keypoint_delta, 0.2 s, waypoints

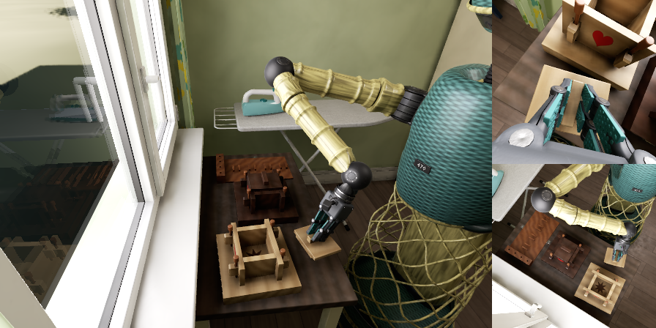R 240 699 648, -41 90 -16, -37 0 93, 20. Camera 1557, 0 55 83, 100 -1 0

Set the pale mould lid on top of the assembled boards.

R482462508508501499515501459
